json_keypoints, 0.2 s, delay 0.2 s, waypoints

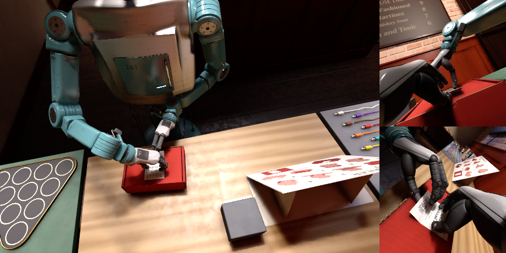R 439 8 91, 0 0 -100, 3 100 0, 37, tips 16 20 124, 21 71 125, 4 72 125. L 383 8 102, 73 -40 -56, -64 -10 -76, 22, tips 14 -26 125, 21 -63 126, 5 -63 125. Base. Camera 766 171 808, -57 -2 -82, 5 100 -6
{"right": {"points": [439.0, 7.9, 210.6, 438.4, -20.5, 90.6, 440.0, 36.1, 90.6], "thumb": [15.8, 19.6, 124.3], "index": [21.4, 70.9, 125.2], "middle": [4.1, 71.5, 124.6]}, "left": {"points": [296.0, 55.9, 169.5, 369.7, 6.2, 86.3, 396.7, 10.4, 118.3], "thumb": [13.8, -26.0, 124.5], "index": [20.9, -63.3, 125.7], "middle": [4.5, -62.8, 125.1]}, "base": [0.0, 0.0, 0.000]}

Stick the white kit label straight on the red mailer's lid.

{"right": {"points": [439.3, 6.4, 197.7, 438.4, -21.8, 77.8, 440.1, 33.7, 77.6], "thumb": [15.4, 21.5, 124.3], "index": [21.1, 72.1, 125.4], "middle": [4.0, 72.8, 125.7]}, "left": {"points": [285.2, 55.9, 169.2, 359.3, 6.0, 86.7, 384.8, 9.8, 116.8], "thumb": [15.8, -29.0, 124.5], "index": [21.0, -63.2, 125.7], "middle": [4.5, -62.1, 124.5]}, "base": [-0.2, 0.3, 0.000]}
